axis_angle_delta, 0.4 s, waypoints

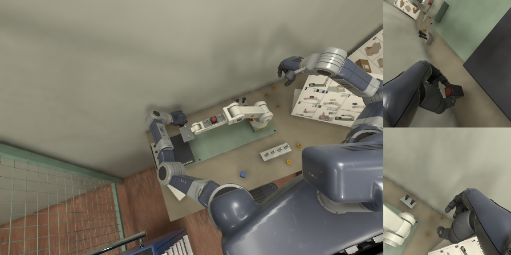R 474 -219 363, 0 0 -100, 100 0 0, 21, tips 15 21 124, 15 72 126, 6 43 74, -10 40 66, -21 39 59. L 605 264 57, 25 -4 -97, 14 99 0, 11, tips 15 -28 124, 16 -64 126, 6 -44 65, -10 -41 57, -22 -41 52. Base. Camera 98 245 1065, 41 -3 -91, -34 -93 -13

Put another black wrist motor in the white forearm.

right position: -0.1 0.0 0.0; gripper: 2.1; thumb: 0.0 0.0 0.0; index: 0.0 0.0 0.0; middle: 0.0 0.0 0.1; ring: 0.0 0.0 0.0; little: 0.0 0.0 -0.1
left position: -2.3 -0.8 8.9; rotation: -0.01 0.22 0.97 14.3; gripper: 0.0; thumb: 0.1 -1.9 -0.6; index: 0.3 1.8 -0.6; middle: 0.0 -0.1 -0.3; ring: 0.0 0.0 -0.1; little: 0.0 -0.1 -0.1
base: 0.0 0.0 0.0
